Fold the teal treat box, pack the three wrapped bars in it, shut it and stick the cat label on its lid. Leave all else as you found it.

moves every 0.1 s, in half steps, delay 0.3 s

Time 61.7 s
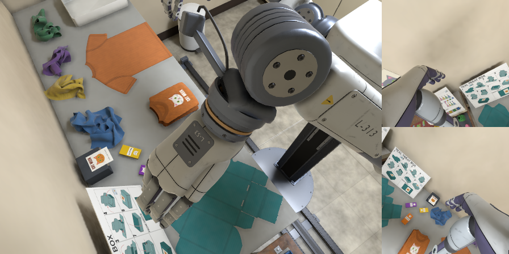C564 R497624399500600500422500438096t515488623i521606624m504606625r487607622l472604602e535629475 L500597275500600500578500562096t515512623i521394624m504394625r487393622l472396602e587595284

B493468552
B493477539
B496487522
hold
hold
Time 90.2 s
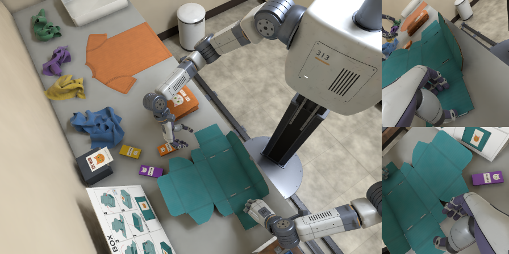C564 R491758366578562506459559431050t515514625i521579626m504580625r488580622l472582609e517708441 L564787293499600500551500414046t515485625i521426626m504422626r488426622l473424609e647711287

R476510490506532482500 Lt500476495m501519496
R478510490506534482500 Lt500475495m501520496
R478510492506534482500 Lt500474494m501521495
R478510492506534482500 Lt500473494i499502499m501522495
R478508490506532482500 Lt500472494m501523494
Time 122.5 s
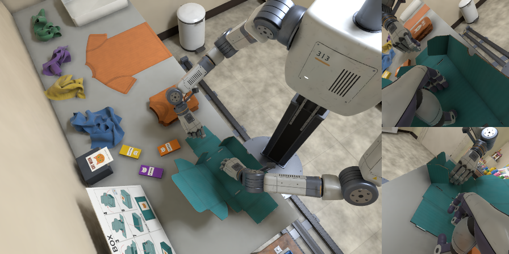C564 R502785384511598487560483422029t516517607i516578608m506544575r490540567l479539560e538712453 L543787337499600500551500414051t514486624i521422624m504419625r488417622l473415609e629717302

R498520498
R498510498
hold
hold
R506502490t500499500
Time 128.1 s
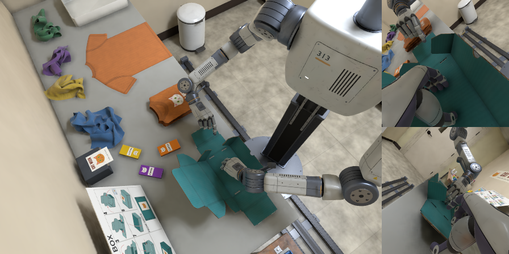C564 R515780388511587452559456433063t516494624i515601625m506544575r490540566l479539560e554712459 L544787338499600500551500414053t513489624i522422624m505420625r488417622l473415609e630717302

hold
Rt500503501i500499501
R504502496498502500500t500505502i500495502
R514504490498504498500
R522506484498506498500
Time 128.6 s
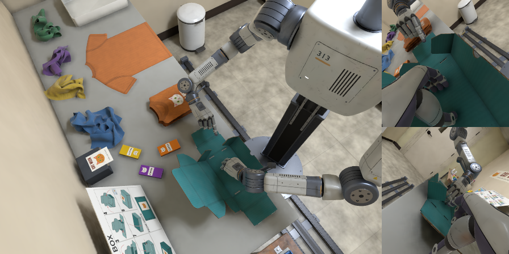C564 R515780388511587452559456433071t515488623i515605624m506544575r490540566l479539560e554712459 L544787338499600500551500414053t513489624i522422624m505420625r488417622l473415609e630717302

R526506484498506498500i500498501
R520504486498504498500t500504500i500495500
R508504490498502498500i500496500
R500506492496500496500t500499500
R500506492496498496500i500502499
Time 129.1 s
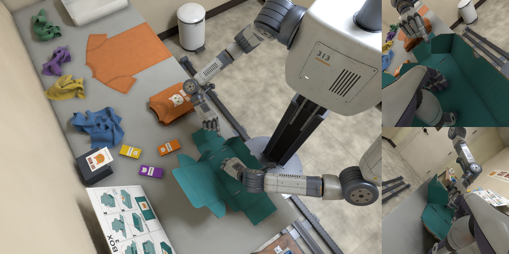C564 R521780385510586450556454431062t515494625i515598626m506544575r490540566l479539560e560712459 L544787338499600500551500414053t513489624i522422624m505420625r488417622l473415609e629717302

R500504490496498498500i500497498
R500504490496500498500t500501500i500503499
R500504490496500496500t500511502i500499500m500500498r500500499l500500499
R502504490t500525503i500486502m500500497r500500497l500500497
R506490484496498498500t501526502i501479502m500500497l501500497
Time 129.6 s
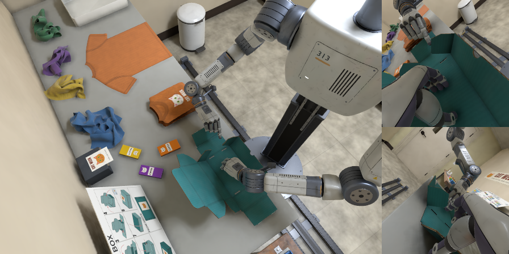C564 R522781383512584447555450433060t515492624i515592627m506544575r490540566l479539560e560714457 L544787338499600500551500414053t513489624i522422624m505420625r488417622l473415609e630717302

R510470474494498496500t501529499i501474499m500500497r500500497l501501497
R516452468494498494500t501521498i501481498m500500497r500500497l501501498
R521442462494498496500t500494497i499512497m500500502r500500502l500500502
R527444452t500490496i499522498m500500503r500500502l500499503
R533454442t500491496m500500503r500500502
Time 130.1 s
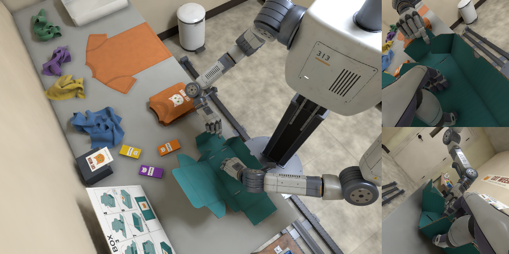C564 R525775379515582444554446436025t515514627i516565627m506544571r490540562l479540556e562713457 L544787338499600500551500414053t513490624i522422624m505421625r488417622l473415609e630717302

R535466439498500496500m500499503r500500502l500500502
R535478437496500496500m500499503
R535494437t500504500i500501500
R533512440494498496500t500506500
R523520456494498494500t501507500
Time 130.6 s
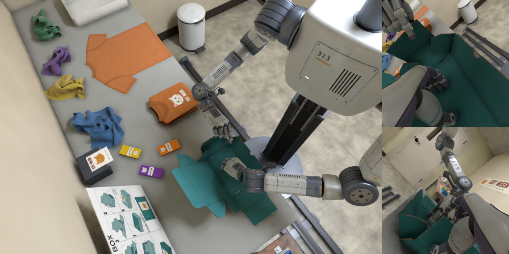C564 R534763365516580443554444437051t515500623i515587625m506545576r490540565l479539559e566714457 L544787338499600500551500414053t513489624i522422624m505420625r488417622l473415609e629717302

R508522478t501507500m500496499
R486516516
R463508551500500498500t501505500m500495500
R449508571504500500500t500502501
R445508575t499504501i500498500 Lt502496501i499499501m499501501r500504500l500503500
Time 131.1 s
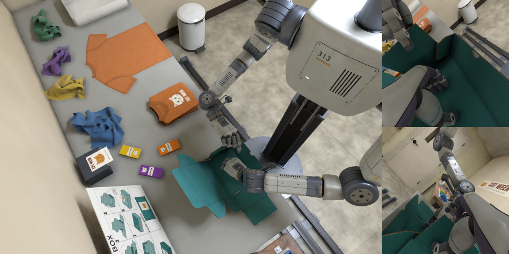C564 R538762358517579441554442439045t516506623i515587625m506545574r490540566l479539560e568716453 L544787338499600500551500414053t513489624i522422625m505420625r488417622l473415609e629717302

R453488563510504506500t499506501i500495500m500501500 L508504490t502486499i499503500m499504500r500509500l500509500
R467446538522506514500t500516499i501484499m500501498r500501498l500500498 L510464484502496498500t503474496i499509499m499507499
R490428504532506518500t501527496i502474496m500500497r500500497l501500497 L506426482t504466491i499517497m500510498
R516436470534506517500t500496500i500502500m500501500r500500501l501500500e488480522 L506402484500496502500t503471490i500517497m500510498r500505500l500505500
R527464448532506512500l500500502 L520414484502496502500t499512504i500497502m500500502r500503500l500502500
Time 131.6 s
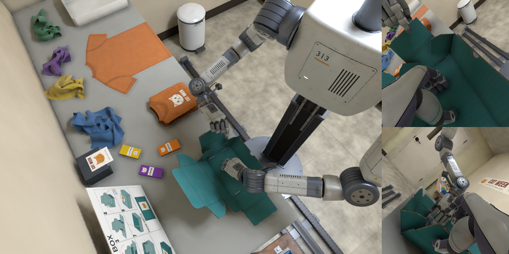C564 R526758374512585448555451433031t515515624i515580625m506543574r490540565l478539559e564709464 L545785336500600500552500414036t515476623i521426624m504424625r488425622l473423609e632716300

R515488462520504506500t499484502l500500502 L518454488504498502500t498514508i501502503m500508502r500512500l500512500
R500502486 Li500504503m500509502r500512500l500512500
L498502500t499501502i500504500m500510500r500506500l500508500
Lt500496500i500504499r500504500l500504500
Lt501489497i500508498m500503499
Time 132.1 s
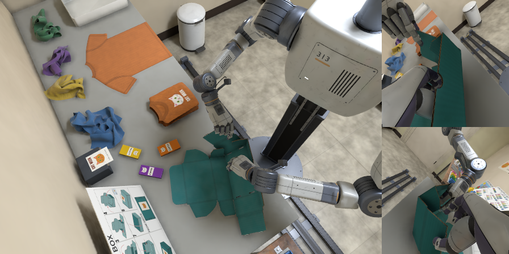C564 R530750367502595468556472422036t515511624i515582625m506544574r490540566l479539560e560708465 L548768333498600502553503416017t515469624i521438626m504436626r488437622l472435609e637714293

Lt500498500i500502500m500501500
Lt500494498i500502499m500503499
Lt499503501i500497501m500500501
R500500500 Lm500499500
hold
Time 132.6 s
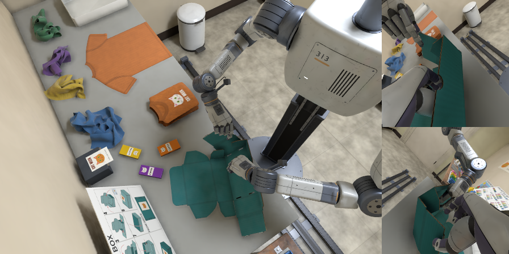C564 R529750368502594467556472422037t515511624i515582625m506544574r490540566l479539560e560708465 L548768333499600502553502415004t515462623i521444625m504442625r488441622l472439609e637714293

L502498500
R506504482510500500500 L514482494504500502500
R515510460520502500500 L530464486508498504500
R521516438528504502500 L556466477514498508500
R523524428534504503500e459550421 L580478469520500512500
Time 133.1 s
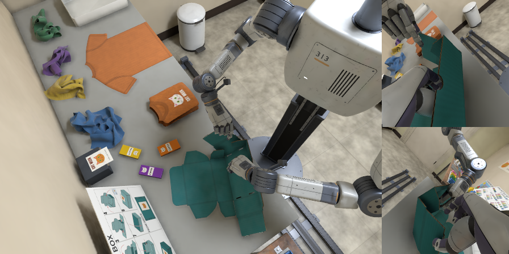C564 R530750367502595470556474422037t515511624i515582625m506544574r490540566l479539560e559708464 L548767333498600503553504416008t515464624i521441626m504441625r488441622l472439609e639713292

R519540432534502503500e467548414 L593486465524502514500
R517564442528502500500e483540420 L595488465526500516500
R511584464516502500500 L594508479528500518500
R504594488 L598536497530500518500
R500598502 L598552505530500518500
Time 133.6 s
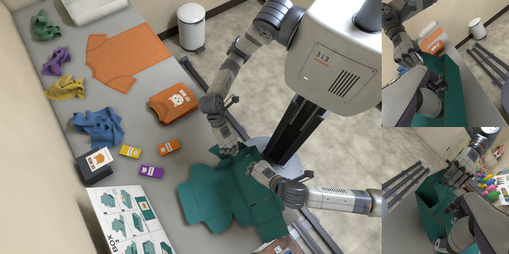C564 R535760351500600497554498416037t515511624i515582625m506544574r490540566l479539560e550719445 L568760326487597521552525418008t515464624i521441626m504441625r488441622l472439609e665709288

R500598504500500500500e516508486 L596556507530500518500
R500572500 L570570503530500518500t501501501
R500544500m500500502 L538586497526500516500
R498534500t500501500 L512566496518502510500
R500536502 L500528500
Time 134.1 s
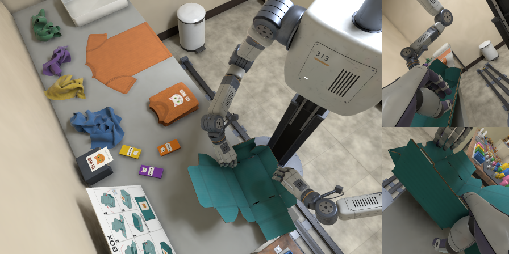C564 R536784350500600500554500416037t515511624i515582625m506544573r490540565l479539560e553722440 L592772327470584546545554429007t514463624i521441626m504441625r488441622l472439609e685709298

R496528504
R498522506i499502501 Lt501503500
hold
Ri499503502
L498502498500498500500
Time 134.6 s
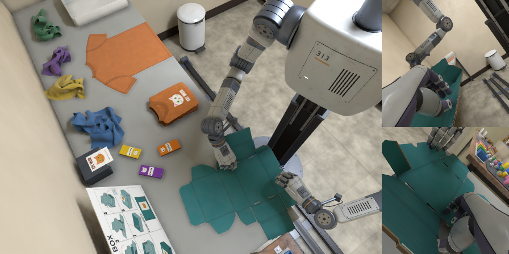C564 R536788349501600497554497416036t515512624i515581624m506544574r490540566l479539560e553722439 L594781327467579552542562434008t515464624i521441626m504441625r488441622l472439609e681714302

L498522490500492500500
R498522504i499505501 L496546478500484500500
L475538462500486498500t500503501
Ri500505500 L449512451t499505502
Ri500506500 L437494451
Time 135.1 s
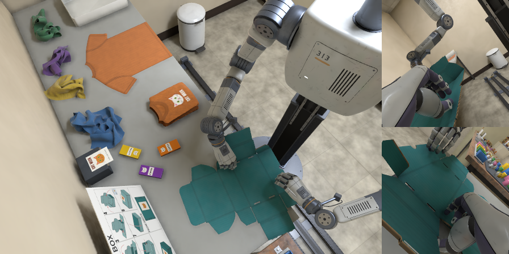C564 R536788349502600497554496416035t515512624i515580626m506544574r490540566l479539560e553722439 L593785325463579550546562436006t517462623i521441626m504441625r488441622l472439609e680715304

L443492461t497507502
Ri500507500 L448490473494500496500t496507502e464498477
L448488481488498492500t497505501e474492476
L446486491482500488500
L448486499480500484500t500498499
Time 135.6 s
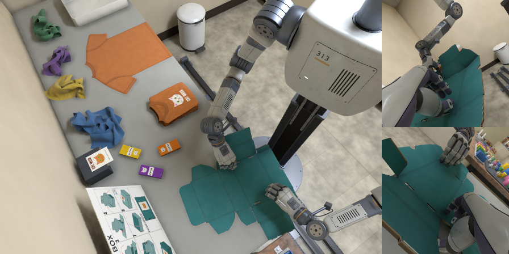C564 R536788349502600497554496416036t515512624i515581625m506544574r490540566l479539560e553722439 L580785315464580548549560437010t516466625i521441626m504441625r488441622l472439609e668717300

Rt500499500i499507501 L450484509476500482500t501496499
L452484519472500480500
L458488529470500478500
L463494539470500478500
Ri499508500 L471502546476498482500
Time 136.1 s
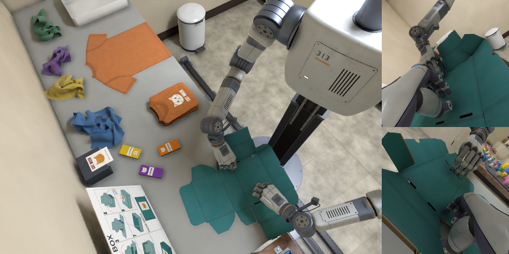C564 R536788349501600497554497416036t515511624i515581625m506544574r490540566l479539560e553722439 L568782316477593530556538426009t515466625i521441626m504441625r488441622l472439609e662714293

Ri500508500 L481508548482498488500
L490508532490500492500
L496504508498500498500
Ri499508501 L509498462510498504500
L521490418520496512500t500503500i500497500m500497501r500497500l500497500
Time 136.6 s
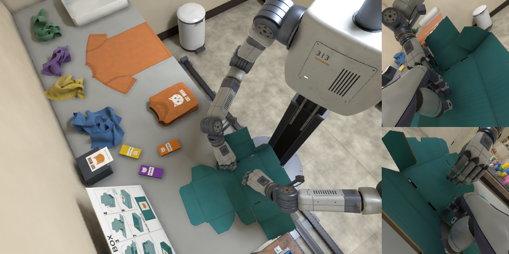C564 R535788349502600497554497416037t515511624i515582625m506544574r490540566l479539560e553722439 L562782327491599511560514421009t515465625i521441626m504441625r488441622l472439609e655714292

L521482410522488506500t500515500i500485500m500487500r500485500l501489500
L517478432518476494500t500526500i500478500m500474500r500478500l500478501e528482478
Ri500509500 L511478454514470484500t500534500i500467500m500469500r500472501l500472498
L507478462512468480500t500532498i500466498m500467500r500467499l499475495
Ri500510500 L505478466512468480500t500522498i500477498m500477500r500476499l501485495
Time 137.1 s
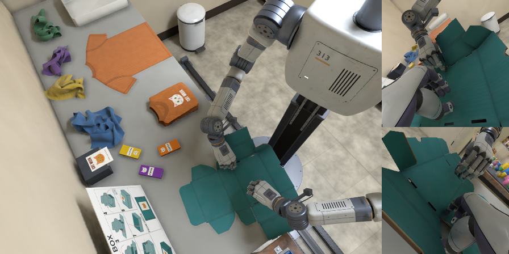C564 R536788349502600497554497416036t515511624i515581626m506544574r490540566l479539560e553722440 L566778312487596523567526430036t515479625i521428626m504428626r487427622l472426610e662710288

L507480466512470480500m500488499r500486498l500488495
L504484468512470480500l500493496
Ri499509499 L504488470514470480500r500499500
L502492474518470482500
L502496476520472482500
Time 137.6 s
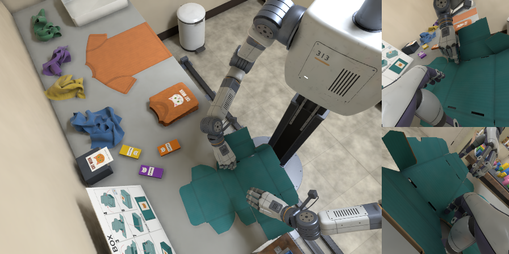C564 R535788349502600497554497416037t515511624i515582626m506544574r490540566l479539560e553722440 L569772303496595531588518456096t515512623i521394624m504394625r487393621l472399604e666706284

Ri499509500 L502500478522474482500
L502502478522474484500
L500504480522474484500
Rt500501500 L500506482524474484500
L498506484526474484500
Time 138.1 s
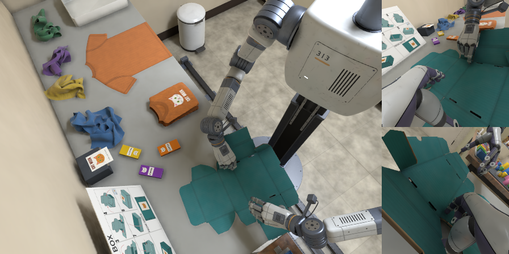C564 R535788349501600497554497416037t515511624i515582625m506544574r490540566l479539560e553722439 L570770298501588548598509483096t515512623i521394624m504394625r487393622l472399604e668705283

Rt501501500i500509501 L500508484526476484500
L500508484524476484500
L500510484524474484500
L500510482524474486500
L502508484524476486500
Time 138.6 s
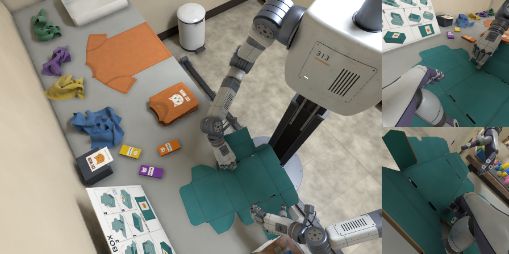C564 R535788349501600497554497416036t515512624i515582625m506544574r490540566l479539560e553722439 L571771295499574567600495507096t515512623i521394624m504394625r487393622l472399604e668706284

L500506488518484490500e500496496
Ri499509501 Le500496496
L498502496
Ri499510500
Rt500499500
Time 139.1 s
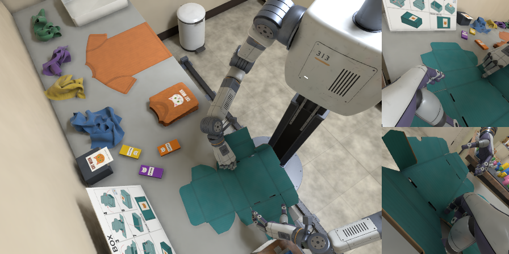C564 R535788349501600497554497416036t515512624i515582626m506544574r490540566l479539560e553722440 L571772293493562578596484522096t515512623i521394624m504394625r487393622l472399604e668706284

hold
hold
L498504494
Ri499510499
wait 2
Rt499500500
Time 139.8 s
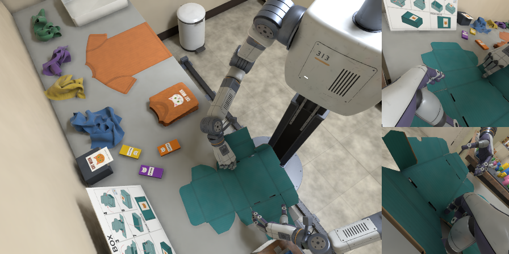C564 R535788349502600497554497416037t516511624i515582625m506544574r490540566l479539560e553722440 L571772293493562578596484522096t515512623i521394624m504394625r487393622l472398604e667706285

Li500499500
Lt500505498i500494497m500497498r500499499
Lt499513494i500487493m500489494r500493496l499494496
Lt499519489i500477485m500482488r500486492l499489493
Lt500518487i500478484m500481486r500485490l498482486
Lt498511490i500488490r500485488l498482484
Ri500509501 Lt501505495i500496495m500493495
Lt501502497r500493494l499494493
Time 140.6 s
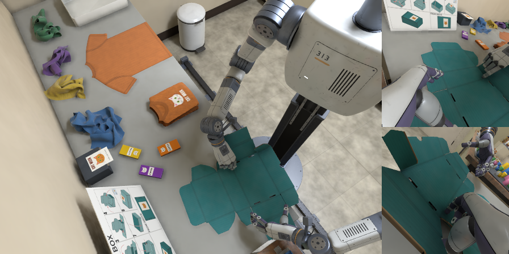C564 R535788349501600497554497416037t515511624i515583625m506544574r490540566l479539560e553722440 L571772293493562578596484522096t514528615i521378615m504379616r487383616l472391599e667706285

hold
R500518500t500505500i499499500 Lt500494505i500513510m500511508r500510508l502509510
R502504498504500502500i500497500 Lt500488509m500513510r500512510
R500492496502500502500i500496500 Lt500489509i500514510m500513510r500512509l502511510
R500482494t500504500i500495500 Lt500491506i500513508m500512508r500512508l501511509
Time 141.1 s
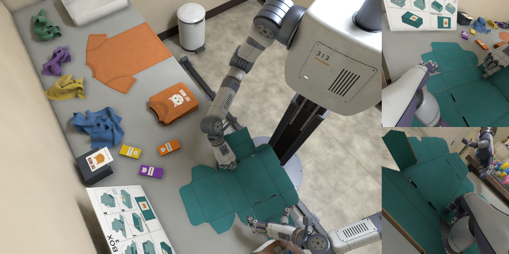C564 R535788349502600497554497416037t515511624i515582626m506544574r490540566l479539560e553722440 L571772293493562578596484522096t515536607i521371608m504370609r487370605l470376584e667706285

R498476494500500500500t500504500i500495500 Lt500495503i500512507m500513507r500512507l500510508
R498484496i500494500 Lt500496502i500513505m500513504r500512505l500510507
R496490496t500504500i500494500 Lt500496502i500513503m500512502r500512502l500510506
R496494494t500504500i500494500 Lt500493504i500509501m500511501r500511501
R496496494t500504500i500494500 Lt500492504i500512500m500513500r500513500l501509504
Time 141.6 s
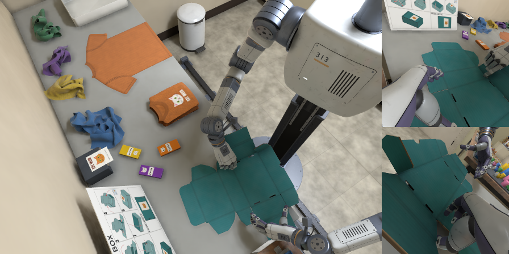C564 R535784348502600497554497416027t515518624i515576626m506544574r490540566l479539560e552722440 L571772292493562578596484522096t515522618i521393624m504392624r487391620l472395602e668706284

R496496494t500504500i500494500 Lt500490504i500511500m500512500r500512500l501509504
R496496496t500504500i500494500 Lt500488503i500511500m500512500r500512500l500509503
R498498498t500505500i500493500 Li500511500m500512500r500512500l500511501
Rt500505500i501493500 Lt500486501i500504500m500505500r500505500l500508500
Rt500505500i501493500 Lt500488500i500505500m500505500r500505500
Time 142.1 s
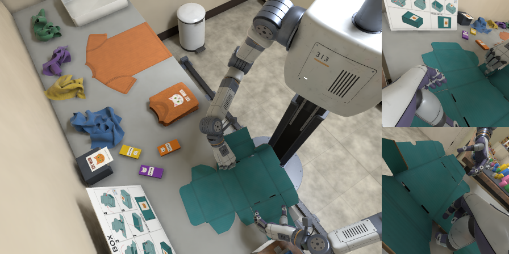C564 R534783346501600497554497416016t515524625i515567626m506544574r490540566l479539560e551722439 L571773292493562578596484522083t515510623i521413626m504412625r487411621l473409609e668706284

Rt500505500i501493500 Lt500490500r500503500
Rt500505500i501493500 Lt500491500
R500500500t500505500i501493499 Lt500501500
Rt500505500i500495499 Lt500496500i500503500m500502500
Rt500506500 Lt500496500i500500499m500501500
